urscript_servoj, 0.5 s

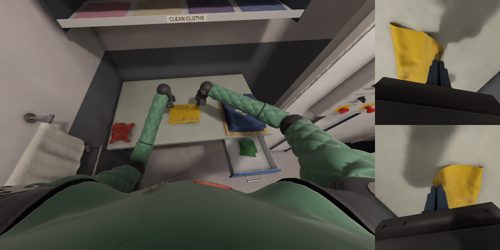R joints 47 33 -69 93 50 -71 -42, 798 -88 905, 22 18 -96, -97 -9 -24, 3. L joints 17 6 -16 97 14 -95 -67, 779 117 908, 25 -14 -96, 97 9 24, 2. Torso joints 921. Base. Head 0 58. Camera 134 -2 1665, 52 0 -85, 0 -100 0
servoj([0.8225, 0.5777, -1.2022, 1.6226, 0.8727, -1.2336, -0.7268]) # right
rq_move(249) # right
servoj([0.2936, 0.1005, -0.2788, 1.6943, 0.2394, -1.6549, -1.1738]) # left
rq_move(249) # left
set_torso([0.921])
set_base([0.000, 0.000, 0.0000])
set_head([-0.0017, 1.0127])

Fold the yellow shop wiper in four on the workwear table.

servoj([0.8308, 0.5584, -1.2014, 1.5747, 0.9080, -1.2411, -0.7574]) # right
rq_move(255) # right
servoj([0.3111, 0.0894, -0.2697, 1.6531, 0.2386, -1.6614, -1.1868]) # left
rq_move(255) # left
set_base([0.000, 0.000, -0.0004])
set_head([-0.0027, 1.0104])
